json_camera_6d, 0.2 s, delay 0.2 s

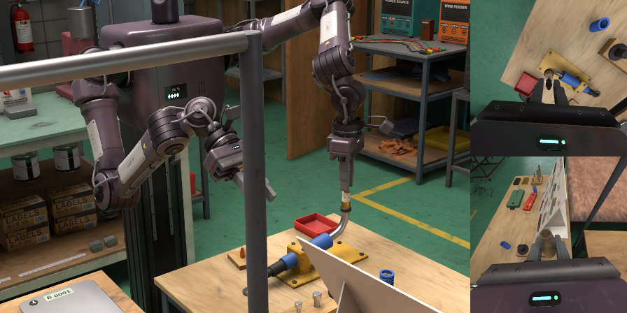R 53 76 1202, 56 74 -37, -74 25 -62, 25. L 258 62 1488, 4 94 34, -45 32 -83, 20. Base. Camera 756, -4 -94 -34
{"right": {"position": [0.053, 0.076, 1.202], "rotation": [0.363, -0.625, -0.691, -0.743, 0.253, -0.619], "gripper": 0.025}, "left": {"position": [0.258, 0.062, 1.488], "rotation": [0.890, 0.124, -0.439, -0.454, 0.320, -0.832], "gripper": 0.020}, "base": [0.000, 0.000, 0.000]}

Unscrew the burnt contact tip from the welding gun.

{"right": {"position": [0.052, 0.076, 1.202], "rotation": [0.363, -0.624, -0.692, -0.743, 0.254, -0.619], "gripper": 0.000}, "left": {"position": [0.257, 0.062, 1.488], "rotation": [0.234, 0.325, -0.916, -0.972, 0.115, -0.207], "gripper": 0.020}, "base": [0.000, 0.000, 0.000]}
